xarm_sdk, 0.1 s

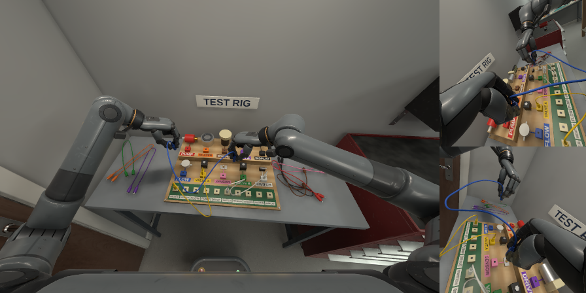R 472 -63 191, -10 24 -97, 61 78 13, 0, tips 17 38 123, 25 60 125, 6 48 123, -14 42 56. L 502 178 228, -8 -20 -98, -49 86 -14, 0, tips 17 -35 123, 24 -57 125, 6 -47 122, -14 -43 56. Base. Head 0 49. Camera 129 0 642, 66 0 -75, 0 -100 0
right.set_servo_cartesian([472.0, -62.7, 190.6, 172.4, -13.0, 143.9])
right.set_gripper_position(0)
right.move_thumb(16.6, 38.5, 122.7)
right.move_index(24.7, 60.4, 124.9)
right.move_middle(5.6, 48.2, 123.0)
right.move_ring(-13.5, 42.4, 56.5)
left.set_servo_cartesian([501.6, 177.9, 228.5, -172.1, -9.8, -152.0])
left.set_gripper_position(4)
left.move_thumb(16.9, -35.2, 123.2)
left.move_index(24.4, -56.8, 125.4)
left.move_middle(5.6, -47.3, 122.4)
left.move_ring(-13.5, -42.6, 56.5)
base.move(0.0, 0.0, 0.0)
head.move(0.0, 48.6)

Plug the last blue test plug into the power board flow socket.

right.set_servo_cartesian([465.6, -61.9, 190.2, 173.0, -12.2, 142.2])
right.move_thumb(20.3, 52.5, 117.7)
right.move_index(23.7, 46.3, 119.8)
right.move_middle(5.6, 50.1, 123.9)
right.move_ring(-13.4, 42.4, 56.4)
left.set_servo_cartesian([504.0, 177.7, 194.7, -173.2, -10.9, -150.5])
left.set_gripper_position(0)
left.move_thumb(22.3, -56.2, 115.1)
left.move_index(22.3, -37.5, 117.1)
left.move_middle(5.6, -47.9, 122.7)
left.move_ring(-13.4, -42.7, 56.4)
